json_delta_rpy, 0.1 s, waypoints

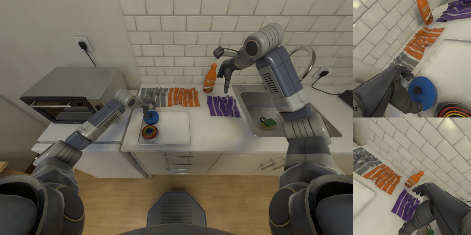R 577 -215 1210, 0 0 -100, 100 0 0, 96, tips 15 -12 123, 21 106 124, 4 106 125, -13 107 122, -28 104 102. L 590 166 983, 0 0 -100, -94 35 0, 70, tips 15 -4 125, 24 -88 125, 6 -89 126, -10 -40 66, -21 -39 60. Base. Head 0 52. Camera 110 0 1539, 62 0 -78, 0 -100 0

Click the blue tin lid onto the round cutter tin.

{"right": {"position": {"x": 0.0, "y": -0.7, "z": -0.2}, "rotation": {"roll": 0.0, "pitch": -0.1, "yaw": 0.0}}, "left": {"position": {"x": -0.2, "y": -0.2, "z": -4.4}, "grip": 0.59, "thumb": {"thumb_x": 0.2, "thumb_y": -7.7, "thumb_z": 0.1}, "index": {"index_x": 0.0, "index_y": 9.0, "index_z": 0.0}, "middle": {"middle_x": 0.0, "middle_y": 9.0, "middle_z": 0.0}, "ring": {"ring_x": -0.1, "ring_y": -1.0, "ring_z": -0.5}, "little": {"little_x": 0.2, "little_y": 0.0, "little_z": 0.0}}, "base": {"forward": 0.1, "left": 0.1, "turn_left": 0.0}, "head": {"pan": 0.2, "tilt": -0.2}}
